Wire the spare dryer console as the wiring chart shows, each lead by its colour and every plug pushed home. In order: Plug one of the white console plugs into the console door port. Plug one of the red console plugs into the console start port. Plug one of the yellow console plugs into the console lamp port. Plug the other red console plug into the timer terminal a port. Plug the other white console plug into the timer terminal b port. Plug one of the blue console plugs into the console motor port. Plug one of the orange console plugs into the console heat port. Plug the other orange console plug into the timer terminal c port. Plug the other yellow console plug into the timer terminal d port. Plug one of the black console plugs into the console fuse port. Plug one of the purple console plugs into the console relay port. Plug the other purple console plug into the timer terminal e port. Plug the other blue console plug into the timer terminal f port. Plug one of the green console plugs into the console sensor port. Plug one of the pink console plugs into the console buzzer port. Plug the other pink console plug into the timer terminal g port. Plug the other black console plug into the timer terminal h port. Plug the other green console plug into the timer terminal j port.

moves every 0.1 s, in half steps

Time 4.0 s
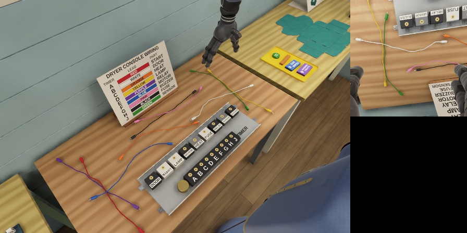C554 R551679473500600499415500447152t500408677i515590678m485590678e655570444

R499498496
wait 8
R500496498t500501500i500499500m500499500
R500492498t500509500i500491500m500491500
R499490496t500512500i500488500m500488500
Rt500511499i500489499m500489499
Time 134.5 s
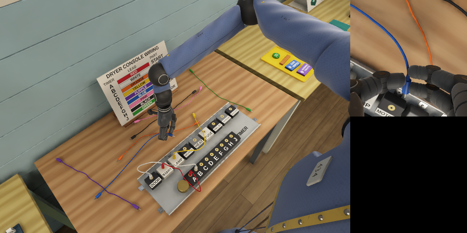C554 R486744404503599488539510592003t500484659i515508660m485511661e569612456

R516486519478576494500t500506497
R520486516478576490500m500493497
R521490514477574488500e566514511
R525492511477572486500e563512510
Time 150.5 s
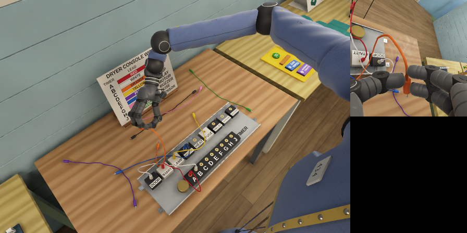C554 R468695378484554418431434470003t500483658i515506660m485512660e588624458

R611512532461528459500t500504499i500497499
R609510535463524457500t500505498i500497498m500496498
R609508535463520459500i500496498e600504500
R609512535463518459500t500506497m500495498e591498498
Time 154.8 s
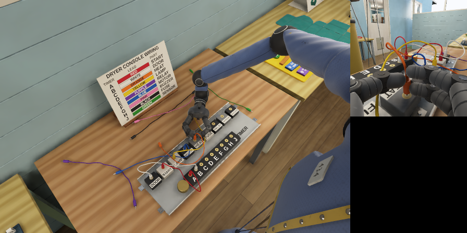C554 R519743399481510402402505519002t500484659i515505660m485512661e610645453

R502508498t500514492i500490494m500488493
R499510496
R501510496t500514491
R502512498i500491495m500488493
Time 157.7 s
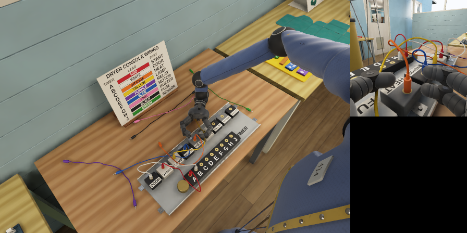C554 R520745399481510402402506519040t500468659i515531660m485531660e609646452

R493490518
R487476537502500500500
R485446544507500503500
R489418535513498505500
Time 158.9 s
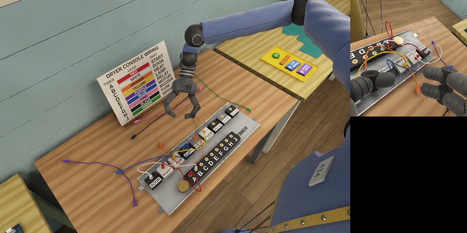C554 R498707399485573433403475494040t500468659i515531660m485531660e617616462

R400532449569472510500
R424568458567472507500
R449602470566472503500
R474624481561472500500e371538467
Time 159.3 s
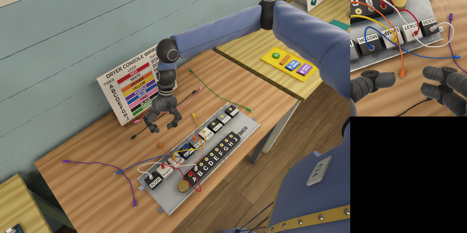C554 R480721392491596472409480462040t500468659i515531660m485531660e585620459

R489630488555474499500e385528464
R494624493544478497500e397518466
R497606496532486498500e422522469
R499580496518494498500
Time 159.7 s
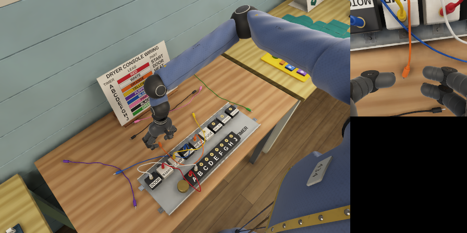C554 R477746392494600502417496444040t500468659i515531660m485531660e563625452

R504552497
R506526499
hold
hold
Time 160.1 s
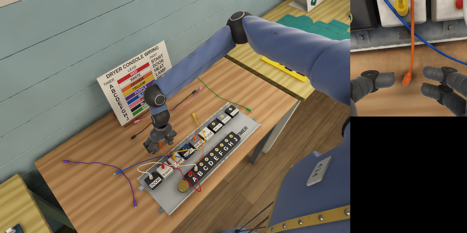C554 R478753392494600505417498444040t500468659i515531660m485531660e561628450

hold
R499498496493504497500t500508500i500492500m500492500
R500498498480510492500t500512500i500488500m500488500
R500500500471516486500t500508500i500492500m500492500
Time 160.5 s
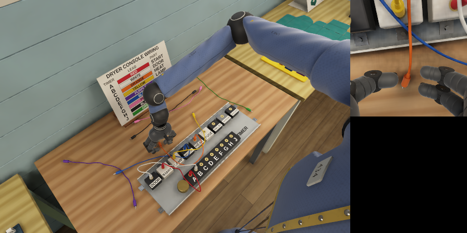C554 R477753391497600499415497447027t500475659i515524660m485524660e562629450

R498502502466518482500t500501499i500499499m500498499
R496500503466518482500t500496500i500498500m500497500
R496500503468518482500t500501500i500496500m500496500
R498502500474516485500t500503500
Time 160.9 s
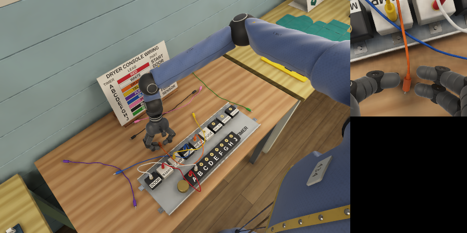C554 R477754392508596475409497459021t500476659i515520660m485519660e564631450

R500506498486508493500t500502500i500499500m500499500
R502508498t500505498i500496498m500496498
R502508498500500500500t500502500i500499500m500499500
R502508498t500502499i500498499m500498499
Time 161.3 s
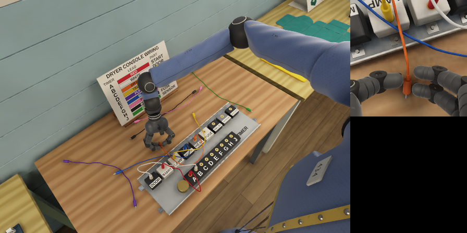C554 R477756392510594469407498463013t500481658i515517659m485516659e563633449

R502508498t500500501i500501501m500502501
R502508498
R502506498
R501504496
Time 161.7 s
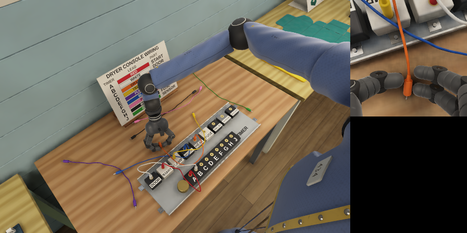C554 R477758392511594469407498463014t500481659i515517660m485517660e563634449

R502496498
R502496498
hold
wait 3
R499496496t500502500i500499500m500499500
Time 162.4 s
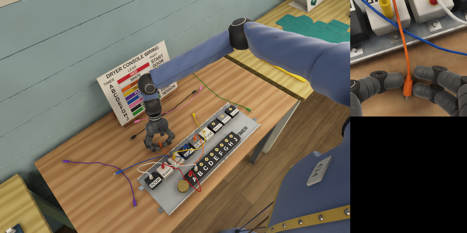C554 R477758392510594469407498463014t500481659i515517660m485518660e563634449

R498496498t500505500i500495500m500495500
R498496498t500505500
Rt500504500i500495500m500495500
Rt500498500i500495500m500501500
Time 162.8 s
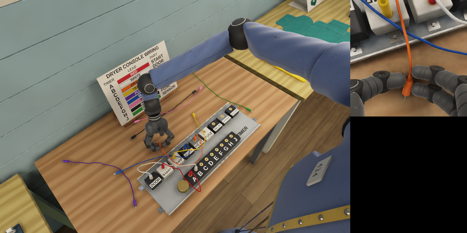C554 R477758392510594469407498463007t500484659i515513660m485515661e563634448

Ri500495500
Ri500494499
Ri500494499
Ri500494500
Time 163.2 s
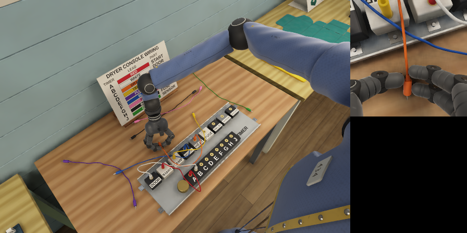C554 R477758392510594469407498463008t500482659i515508661m485516660e563634448

Ri500494500
Rt500504499i500499499m500497499
Rt500506497i500498497m500495498
Rt500508497i500497497m500494498
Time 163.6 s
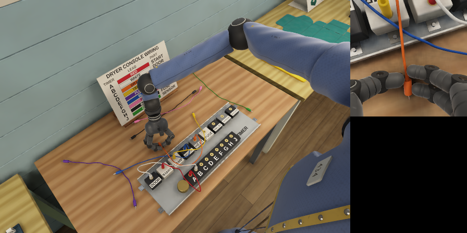C554 R477758392510594469407498463006t500482659i515507661m485515660e563634448

Ri500496497
Rt500506497
Rt500506497i500495497
Rm500494497
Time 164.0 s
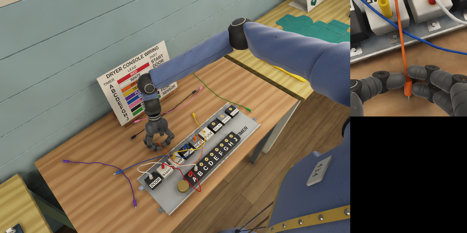C554 R477758392510594469407498463005t500484659i515507661m485515661e563634448

hold
hold
R502480498
R502460498
R502436498500504502500
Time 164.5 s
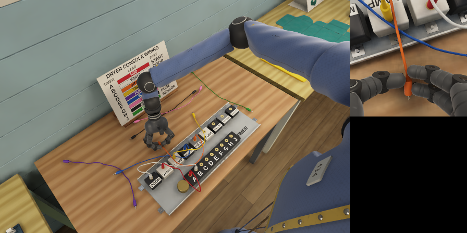C554 R477754392510594469407498463005t500484659i515507661m485515661e564633449

R502418502503512504500e525454523
R509402513504526511500e563444536
R517398525506542517500e605452542
R531408543504552520500e639464541
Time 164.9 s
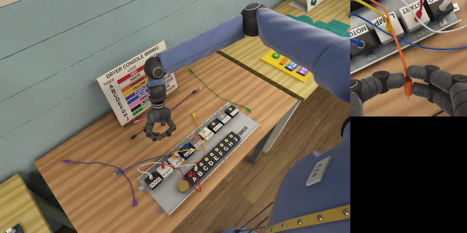C554 R478735395497596471402492481005t500484659i515507661m485515661e578622456

R540424555500556520500e650470533
R547440558496558521500
R553448550492558522500
R557454541490556520500
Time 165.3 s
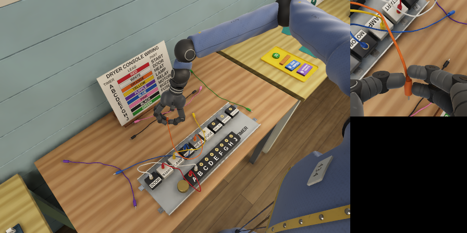C554 R487722407472593477405477522005t500484659i515507661m485515661e610616462

R566458523486556521500
R572462504482556524500
R579468488477556527500
R585472475473558528500
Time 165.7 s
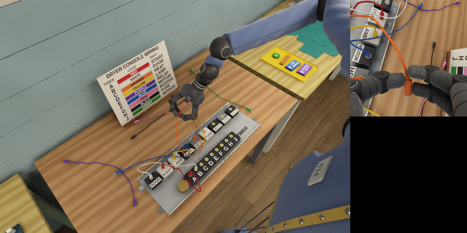C554 R501714409449584483428469561005t500484659i515507661m485515661e643610459

R582476463469556529500
R574482454468548531500
R565488450468542531500
R556494446468538531500
